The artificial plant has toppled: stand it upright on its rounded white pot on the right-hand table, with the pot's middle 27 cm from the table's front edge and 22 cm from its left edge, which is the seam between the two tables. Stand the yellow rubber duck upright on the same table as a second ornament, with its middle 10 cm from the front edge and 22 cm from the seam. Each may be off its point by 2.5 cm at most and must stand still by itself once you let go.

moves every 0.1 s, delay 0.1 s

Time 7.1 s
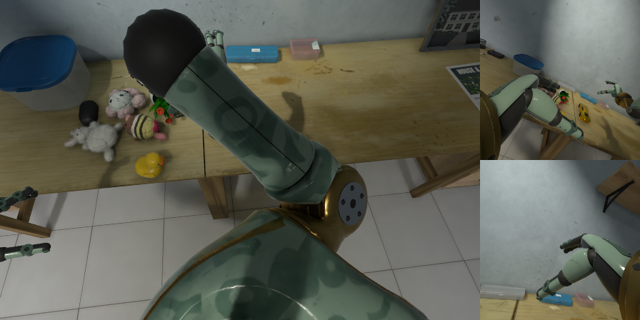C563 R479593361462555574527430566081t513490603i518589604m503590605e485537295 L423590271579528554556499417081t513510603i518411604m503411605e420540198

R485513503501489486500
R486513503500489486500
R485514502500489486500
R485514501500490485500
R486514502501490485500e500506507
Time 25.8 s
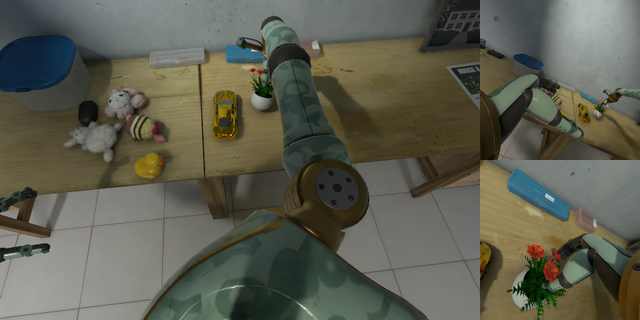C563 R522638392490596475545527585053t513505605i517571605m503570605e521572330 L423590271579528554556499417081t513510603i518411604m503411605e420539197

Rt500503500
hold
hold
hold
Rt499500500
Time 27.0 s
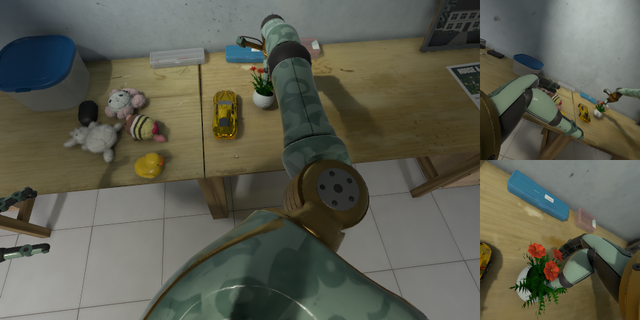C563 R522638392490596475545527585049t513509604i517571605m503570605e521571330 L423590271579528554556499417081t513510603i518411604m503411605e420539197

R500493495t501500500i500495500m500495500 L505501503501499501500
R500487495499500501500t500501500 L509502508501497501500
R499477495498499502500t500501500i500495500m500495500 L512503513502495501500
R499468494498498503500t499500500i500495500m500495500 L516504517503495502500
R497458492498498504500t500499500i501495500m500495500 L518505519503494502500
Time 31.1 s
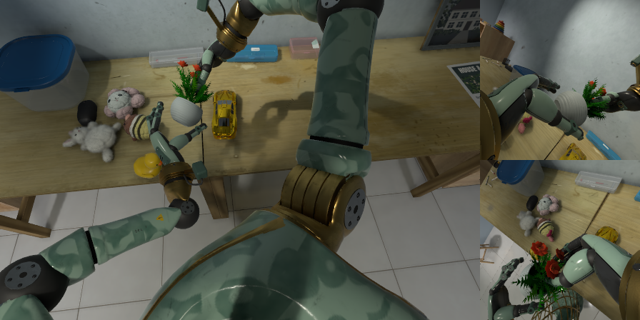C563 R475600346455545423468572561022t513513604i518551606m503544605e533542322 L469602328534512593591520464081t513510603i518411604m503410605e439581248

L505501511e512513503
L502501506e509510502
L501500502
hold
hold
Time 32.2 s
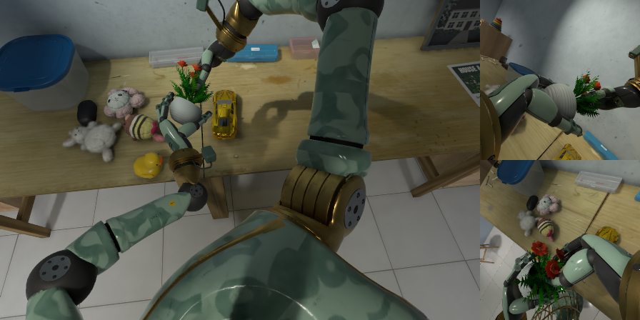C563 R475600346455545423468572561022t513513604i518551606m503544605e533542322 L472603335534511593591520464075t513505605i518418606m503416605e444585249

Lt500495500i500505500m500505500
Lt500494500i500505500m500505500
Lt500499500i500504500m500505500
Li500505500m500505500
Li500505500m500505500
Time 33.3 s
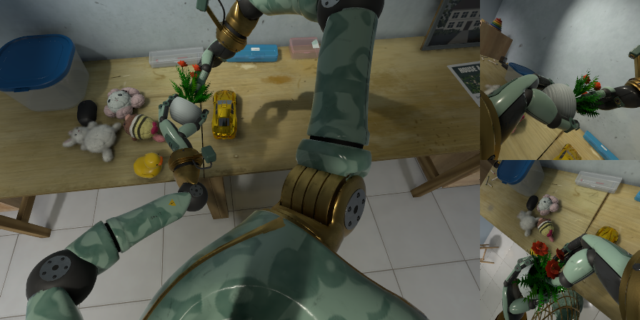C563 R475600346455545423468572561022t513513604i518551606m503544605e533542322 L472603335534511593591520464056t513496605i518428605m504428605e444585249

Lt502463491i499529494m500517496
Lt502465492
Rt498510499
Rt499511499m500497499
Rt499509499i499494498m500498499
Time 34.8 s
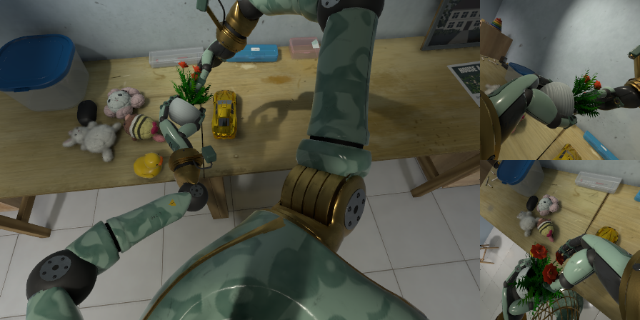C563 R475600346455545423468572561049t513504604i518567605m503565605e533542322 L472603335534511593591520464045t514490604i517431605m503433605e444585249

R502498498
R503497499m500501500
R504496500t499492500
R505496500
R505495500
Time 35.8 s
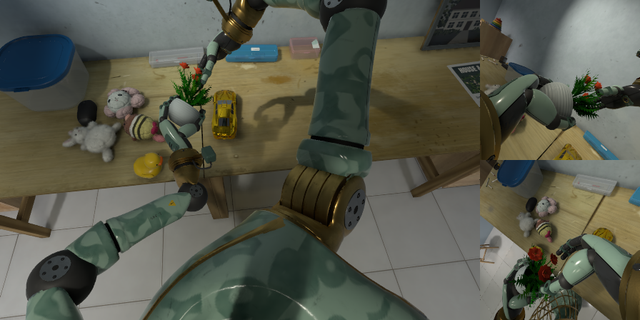C563 R478597348455545423468572561058t512498604i518568605m504569605e534543322 L472603335534511593591520464047t511491604i517432605m503433605e444585249

Rt500509500
Lt505465492i500525495
R502499498t500497500i500506500m500505500
R508498502499502501500t500486500i500514500m500514500
R514497505498505502500t501480498i500520499m500520500
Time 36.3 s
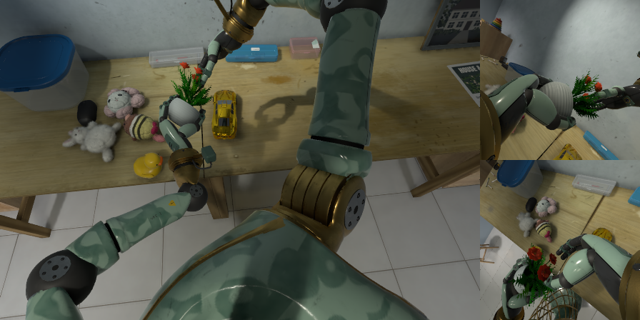C563 R479597349455545423468572561047t512509604i518568605m504569605e534543322 L472603335534511593591520464047t511491603i518431605m503433605e444585249

R519498505497508504500t500485499
R521500503496510505500
R516502496495512506500t500498500
R510504488494514507500
R507505484493514507500e516497491 Lt505466493i498525495
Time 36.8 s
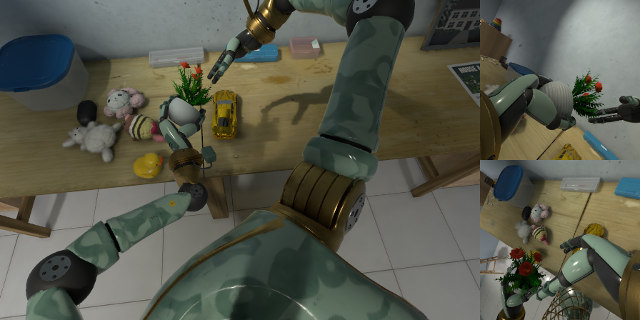C563 R487597352439535429472574561081t512489603i518589604m503589605e544545320 L472603335534511593591520464047t511491603i519431605m503433605e444585249

R506506484493514507500e504490492
R507506485493514507500e496487493
R508505486494514507500e494488495
R506505486494514506500e494491497
R505505486493515507500e495494498
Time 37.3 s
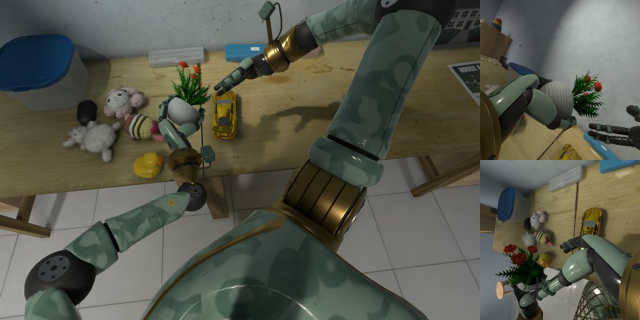C563 R490599345418517446478579558081t513489603i518589604m503589605e547538315 L472603336534511593591520464047t513491604i518431605m503433605e444585249

R502505485493515507500e496497499
R499505485494514507500e498499501
R497505484494514507500e499502502 Lt505466492
R495505484494514507500e500504503
R493504484494514507500e501506504
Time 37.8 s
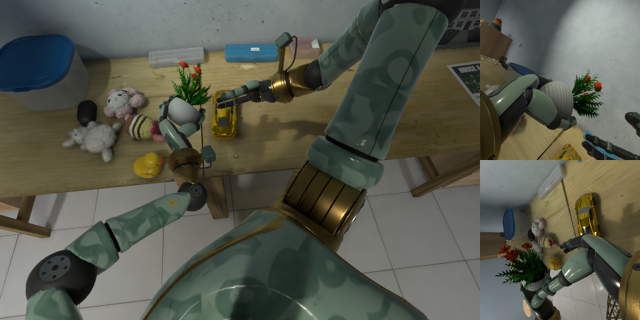C563 R490602339404499471483583553081t513489603i518589604m503589605e546536313 L472603336534511593591520464047t513491604i518431605m503433605e444585249

R491504483493514507500e503508505
R489504483493514507500e502511507
R486503485494513506500e500513509
R478500490496509504500e492510511
R471497495498505503500e480506513
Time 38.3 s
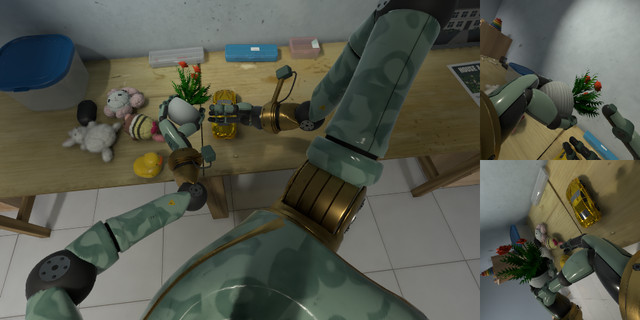C563 R485604332401486496486587547081t513489603i518589604m503589605e547540316 L472603336534511593591520464046t514491603i518431605m503433605e444585250

R472496497e479502510
R476496498500501500500e485501506
R483496499
R490497498
R495498498
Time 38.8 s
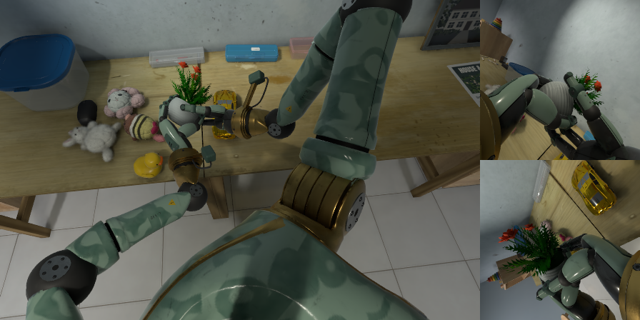C563 R472602331402483504486588545081t513489603i518589604m503589605e539541320 L472603336534511593591520464046t514491603i518431605m503433605e445585249

hold
hold
hold
hold
Lt502466493m501512497
R500500499
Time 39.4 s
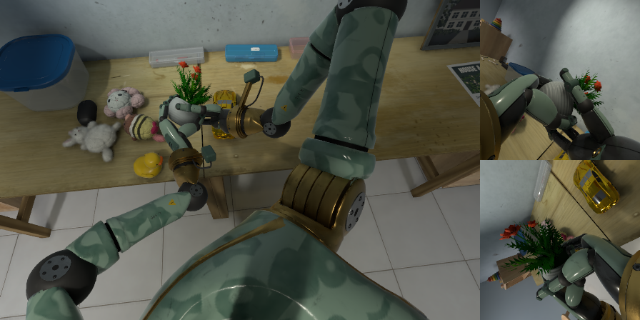C563 R470602331402483504486588546081t513489603i518589604m503589605e538541320 L472603336534511593591520464046t514491603i518431605m503433605e444585250

hold
hold
hold
Rt500505501i500492501m500495500
hold
Ri500493501m500495500
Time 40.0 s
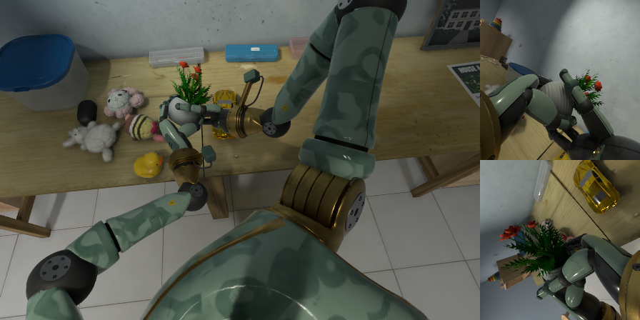C563 R470602331402482504486588546081t513492604i518585605m503587605e538541320 L472603336534511593591520464047t513491603i518431605m504433605e444585250

Rt500506500i500495500m500495500
Rt500506500i500495500m500495500
Rt500505500i500498500m500495500
Rt500505500i500501500m500495500
Rt500506500m500495500
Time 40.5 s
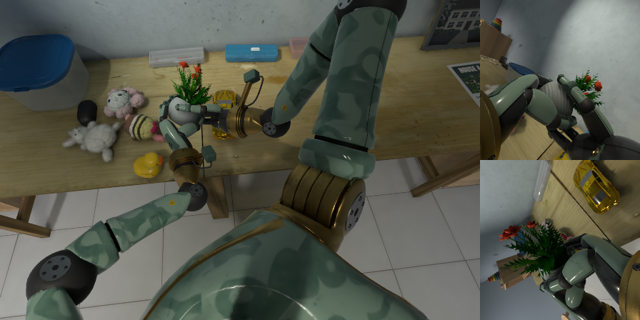C563 R470602331402482504486588546067t513500604i518579605m504579605e538541320 L472603336534511593591520464047t513491603i518431605m504433605e444585250

Rt500506500m500495500
Rt500502500m500501500
Rt500512500i499491501m500496500
Rt501524498i499483500m500491499
Rt502533495i499477500m500487499
hold
Rt502533494i499478499m501487499
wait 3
Lt502482499i499513499m500506499
Lt500501500i500501500m500501500
Lt500501500i500499500m500499500
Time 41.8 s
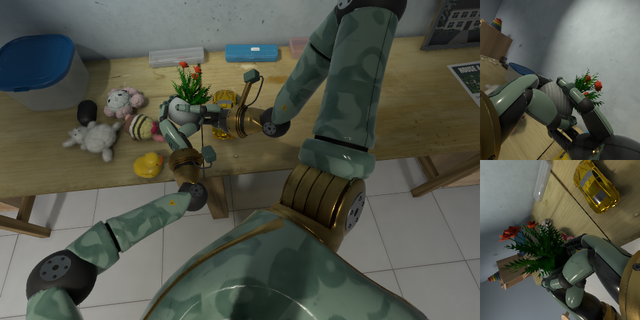C563 R470602331402482504486588545059t514505605i518577606m503577605e538541320 L472603336534511593591520464047t513491604i518431605m504433605e444585250

Lt500502500i500497500m500497500
R500499499 Lt500503500i500496500m500496500
Lt500507500i500492500m500492500
Lt500513500i500486500m500485500
Li499489500
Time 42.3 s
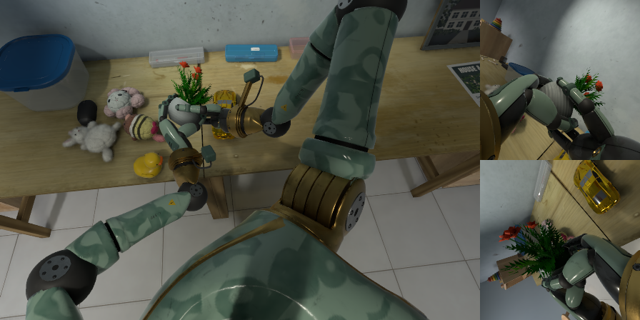C563 R470602331402482504486588546059t513505605i518577606m503577605e538541320 L472603336534511593591520464054t513495604i518427605m504430605e444585250

Rt501533494 Lt500506500
hold
hold
hold
R501500499 L500499496t499500500
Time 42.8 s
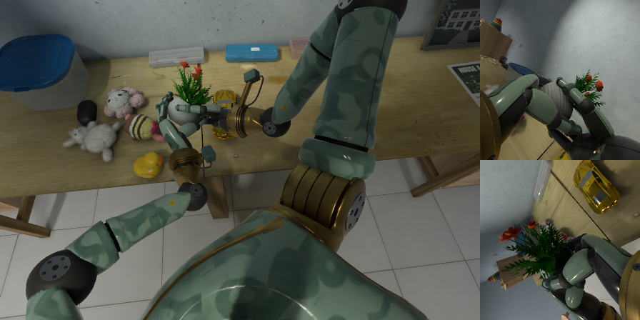C563 R470602331402482504486588546059t512505605i518577606m503577605e538541320 L472603336534511593591520464078t513506604i517415605m504416605e444585250

R502500502 L499499494
R503500506 L497499491
R504501510 L496498487
R506502515e502501500 L494497481
R509502521502501498500e496498500 L492497475
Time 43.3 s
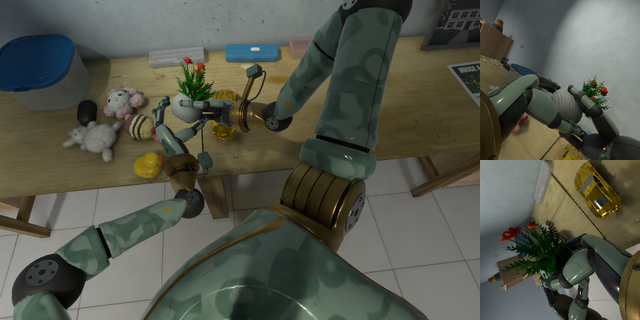C563 R471602335402482504486588546059t512505605i518577606m503577605e539541320 L471603332534511593591520464078t512506604i517415605m504416605e441585248

R513504526504502496500e496498500 L487496468500501499500
R518507531507503494500 L482495461500502499500
R521509530510503491500 L476493458499504500500t500505499i500496499m500495500e467480475
R522511523512504489500 L471491458497507500500e467464471
R523512518513505488500 L468491460496509499500e470458465
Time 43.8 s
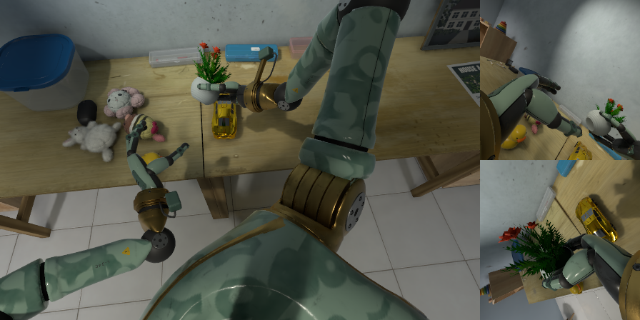C563 R480607352400493506498582557059t512505605i518577606m503577605e538541320 L461600312539513591589519459081t512508604i517413604m504413605e426579238

R523512517513506488500 L466491461496510499500e476456460
R522512517512505488500 L466491461496510499500
R522513518512505488500 L466491461495509499500
R522513518513505488500 L467491461495509499500
R522513517513505488500 L467491461496510499500
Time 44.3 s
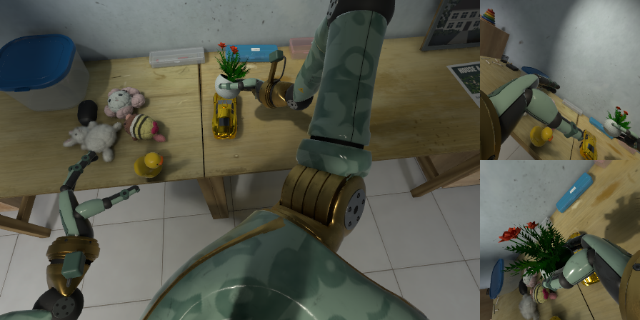C563 R492614362402511514518567572059t512505605i518577606m503577605e537544322 L445595293554519582582514444081t512511603i517411604m504411605e413558212

R521512516512505489500 L469492463496510499500e503501433
R519511515511505490500 L473494468496508499500
R517510514510504491500 L475495471496506500500e510506460
R519511515511504490500 L476495474497505500500e510494476
R521512517512505489500 L478495476497506500500
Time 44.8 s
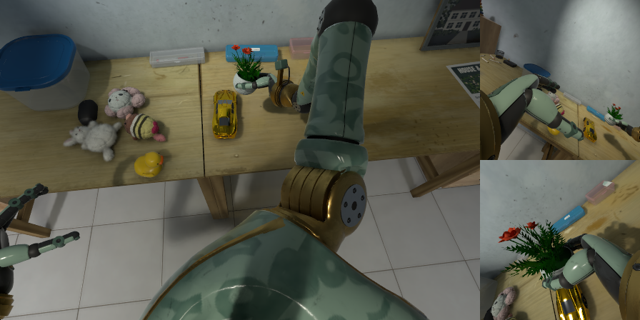C563 R504622373408527527537541583059t512505605i518577606m503577605e536550326 L428591273567523570571507430081t512511603i517411604m504411605e416558180

R522514517512505488500 L482496478497506500500
R521515517512505488500t503533494m500487499 L487497482497505499500
R519521518512505489500 L493498489
R518528518511504490500 L498499495
R515530516508503492500
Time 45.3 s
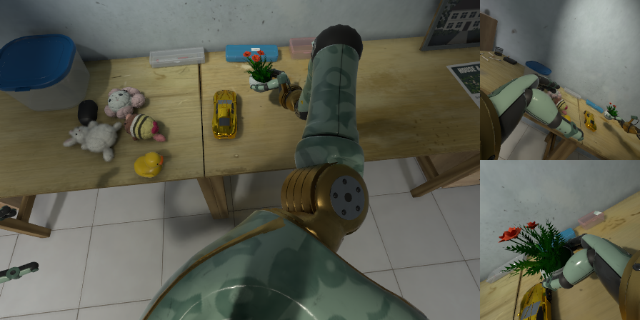C563 R515633385418538542550512586059t512505605i518577606m503576605e537563329 L420589264572526564566503425081t512511603i517411604m504411605e420550177

R511530513505503495500
R507527509503502497500
R505523506502501498500
R503516504501501498500
R502511502
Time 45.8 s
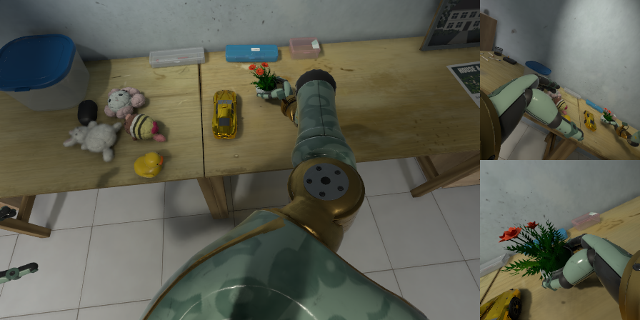C563 R520647391422540548553501585059t512505605i518577606m503576605e535583328 L420589264572526564566503425081t512511603i517411604m504411605e420550176

R501505500
hold
hold
hold
R500500498501500500500
hold
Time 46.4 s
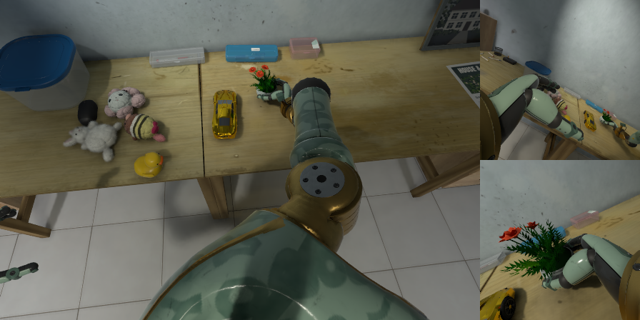C563 R521650392423541549553500585059t512505605i518577606m503576605e533587327 L420589264572526564565503425081t512511603i517411604m504411605e420550177

R500499499
hold
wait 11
R500500498
R500502498
R500503498
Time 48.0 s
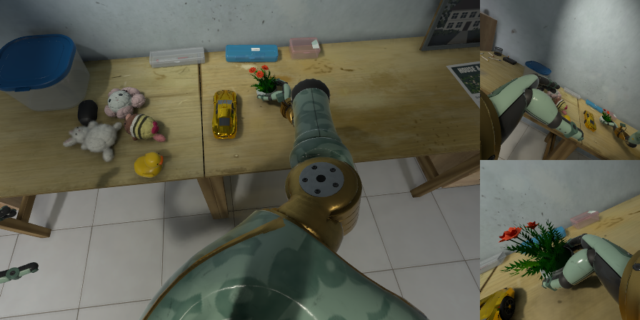C563 R521650392423541549553500585059t512505605i518577606m503576605e533587327 L420589264572526564565503425081t512511603i517411604m504411605e420550177

R500504499e502504497
R500504499
R501505498
R500499499
hold
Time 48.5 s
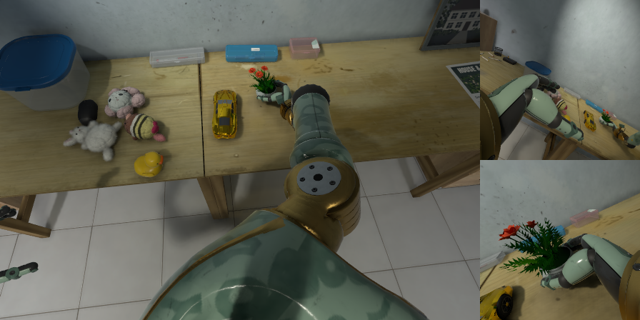C563 R521652393423540549553500585059t515505605i518577606m503576605e534590327 L420589264572526564565504425081t512511603i517411604m504411605e420550177

hold
hold
hold
hold
hold
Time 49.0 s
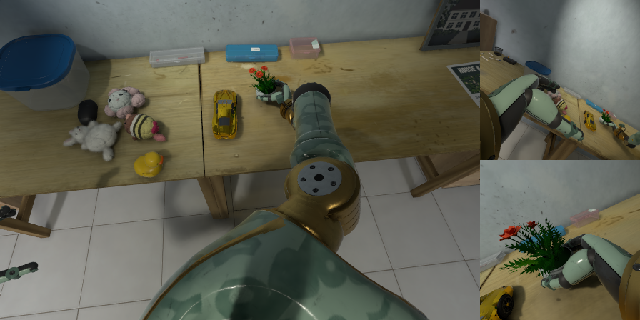C563 R521651392423541549553500585059t514505605i518577606m503576605e534589327 L420589264572526564565503425081t512511603i517411604m504411605e420550177

Rt499533493m501488499
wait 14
Rt498533494m501488499
hold
hold
hold
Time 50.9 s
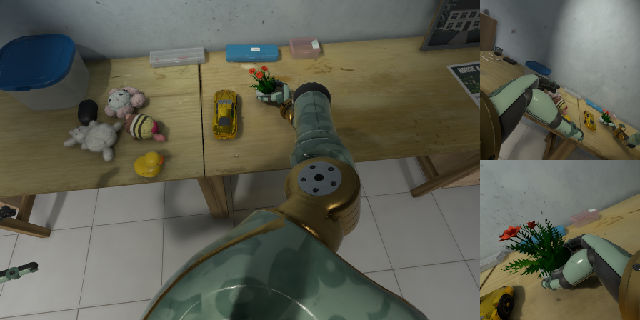C563 R521651393423541549553500585059t513505604i518577606m503576605e534589327 L420589264572526564565503425081t512511603i517411604m504411605e420550177

hold
hold
hold
hold
hold
hold
hold
hold
hold
hold
hold
hold
hold
hold
hold
hold
hold
hold
hold
hold
hold
hold
hold
hold
hold
hold
hold
hold
hold
hold
hold
hold
hold
hold
hold
hold
hold
hold
hold
Rt500534494i499480499
hold
hold
hold
hold
hold
hold
hold
hold
hold
hold
hold
hold
hold
hold
hold
hold
hold
hold
hold
hold
hold
hold
hold
hold
hold
hold
hold
hold
hold
hold
hold
hold
hold
hold
hold
hold
hold
hold
hold
hold
hold
Rt501534494
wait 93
Rt499534494
hold
hold
hold
hold
hold
hold
hold
hold
hold
hold
hold
hold
hold
hold
hold
hold
hold
hold
hold
hold
hold
hold
hold
hold
hold
hold
hold
hold
Rt501534494
hold
hold
hold
Rt500524497i499486500m501491499
Rt500507500i500496500m500497500
Rt500499500i500501500m500501500
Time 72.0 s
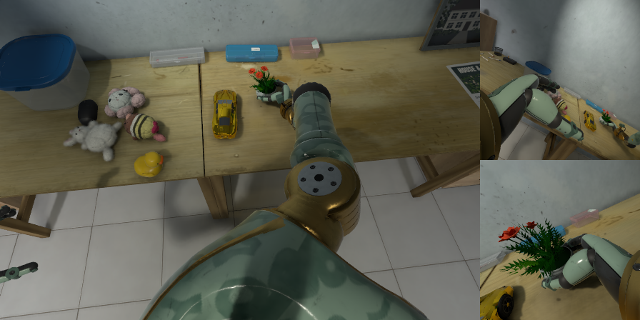C563 R521651393423541549553500585060t513505605i518577605m504576605e534589327 L420589264572526564565503425081t512511603i517411604m504411605e420550177

Rt500498500i500502500m500502500
Rt499497500i500503500m500504500
Rt499496500i500504500m500505500
Rt499490499i500508499m500508500
R500499498t500492500i499506500m500505500
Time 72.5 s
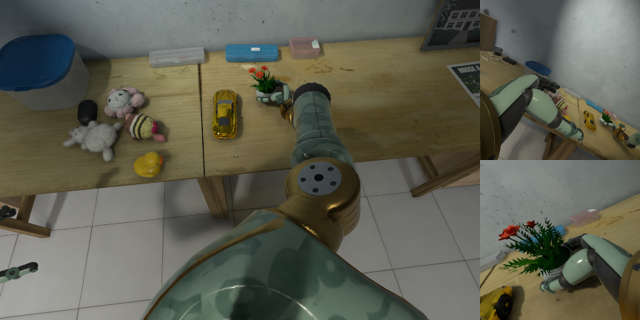C563 R521651392423541549553500585068t513500605i518581605m503580606e534589327 L420589264572526564565503425081t512511603i517411604m504411605e420550177

Rt500495500i499501500
hold
Rt500497499i500502499m500505500
Ri500504499
hold
hold
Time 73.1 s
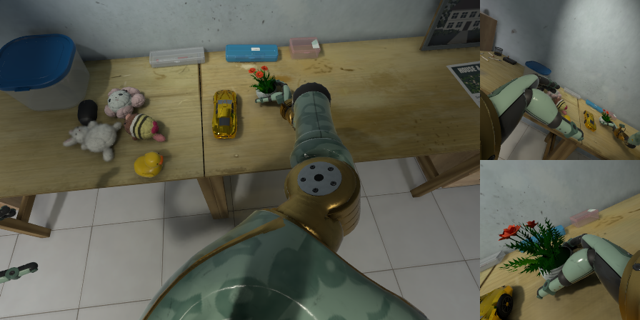C563 R521651392423541549553500585081t513490604i518588604m503589606e534589327 L420589264572526564566503425081t512511603i517411604m504411605e420550177

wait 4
R501499498
R507497495
R514495490
R522493484
R528490479
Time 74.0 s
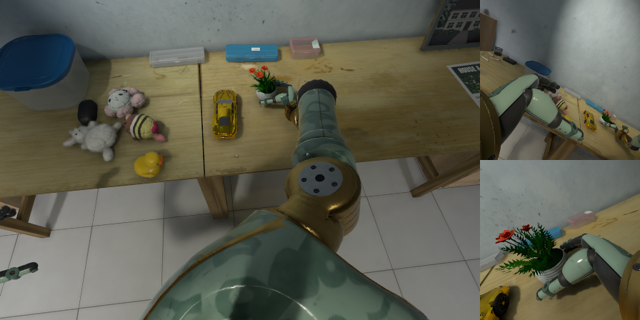C563 R524650390423541549553500585081t513489603i518589604m503590606e536587327 L420589264572526564565503424081t512511603i517411604m504411605e420550177

R532486473500499499500
R528483468500497499500
R509481465500493498500e511476500
R490479465500490497500
R477477467500489497500
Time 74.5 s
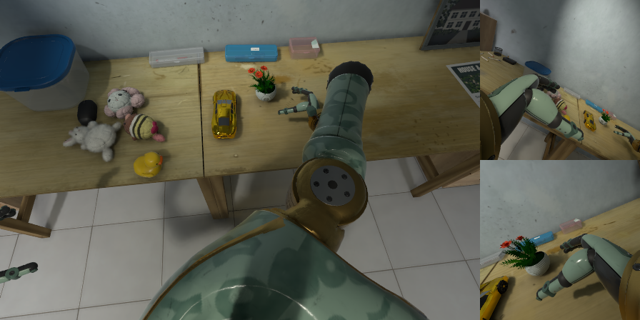C563 R536642373421543544548499588081t513489603i518589604m503590606e547576326 L420589264572526564565504424081t512511603i517411604m504411605e419550177

R469477468500488497500
R465479469500487496500
R464481469500486496500
R461485471500486497500
R457489473500487497500
